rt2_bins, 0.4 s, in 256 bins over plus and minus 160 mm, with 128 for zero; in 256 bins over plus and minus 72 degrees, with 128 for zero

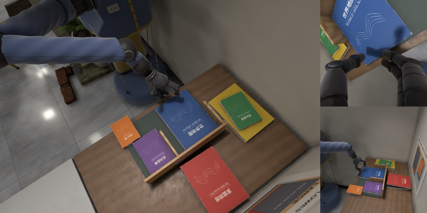R 722 -62 89, 33 32 -89, -63 -63 -46, 45, tips 0 -35 177, 15 33 178, -15 33 178. Base. Camera 1161 -303 992, -41 16 -90, 55 83 -10

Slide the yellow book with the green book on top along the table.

0 142 145 144 125 131 109 137 128 115 128 128 141 128 128 141 128 128 128 128
